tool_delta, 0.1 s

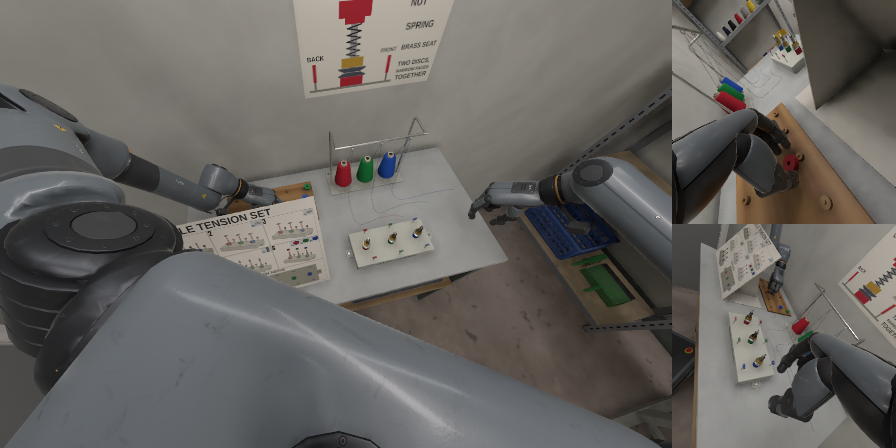R 391 520 297, 0 100 -1, -86 1 51, 21, tips 17 20 123, 26 72 125, 6 44 75, -13 40 67. L -234 701 415, 0 100 0, -99 0 -16, 34, tips 17 -22 123, 26 -72 124, 6 -72 124, -13 -40 67. Base. Head 22 62. Camera 742, 0 88 47, 100 0 0

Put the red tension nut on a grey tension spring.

R500500500500500500499t500500500i500500500m500500500r500500500 L500499511500500500499t500500500i500500500m500500500r500500500 B500500500
